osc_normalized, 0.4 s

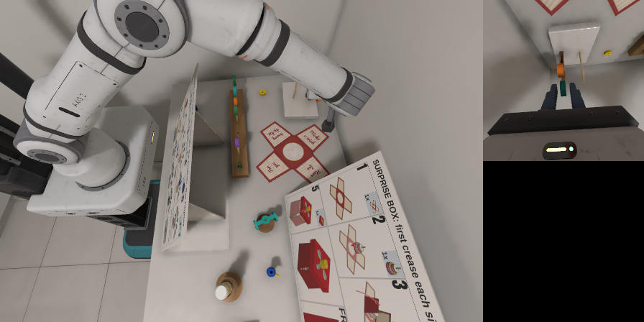R 705 201 148, 4 77 -64, -100 5 0, 24. Camera 504 -273 636, -6 44 -90, 100 -1 -7

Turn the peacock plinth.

[0.002, -0.063, 0.065, 0.000, 0.000, 0.000, 0.56]
